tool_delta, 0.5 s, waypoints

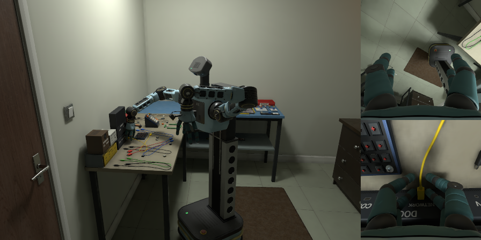R -413 769 1887, -13 99 2, -14 0 -99, 18, tips 18 -18 132, 19 17 131, -19 17 131, -19 -17 131. L 26 464 1149, 0 100 0, -47 0 89, 112, tips 19 66 131, 19 -66 131, -19 -66 131, -19 66 131. Base. Camera 1600, 0 31 95, 100 1 0

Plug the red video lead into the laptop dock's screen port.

R511491475501501515574t500463500i500538500m500538500r500462500 L499499500500500500500 B500500500
